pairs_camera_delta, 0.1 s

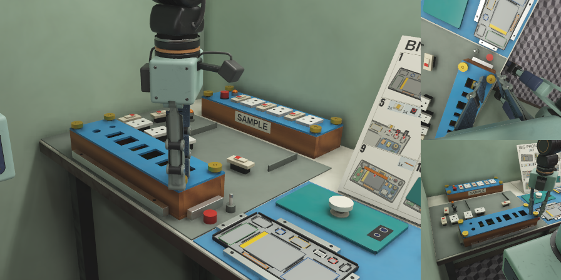R -48 48 711, -1 92 38, -12 38 -92, 30. Base. Camera 1200, 2 -92 -38

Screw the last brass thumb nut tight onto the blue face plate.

position x=+0 y=+0 z=+0 rotation rx=+0.6 ry=-26.2 rz=-10.9 | base forward=+0 left=+0 turn_left=+0.0
